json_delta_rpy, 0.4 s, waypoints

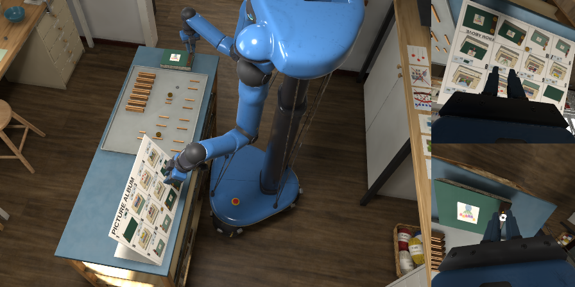R 374 -419 70, 0 0 -100, -91 -41 0, 16. L 371 423 210, 50 0 -87, 0 100 0, 22. Base. Camera 155 1089 1510, 3 -54 -84, -100 -6 1

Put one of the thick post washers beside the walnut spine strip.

{"right": {"position": {"x": 1.5, "y": -2.1, "z": -11.9}, "rotation": {"roll": -0.1, "pitch": -0.1, "yaw": 0.0}, "grip": 0.13}, "left": {"position": {"x": 0.3, "y": -0.3, "z": 0.0}}}
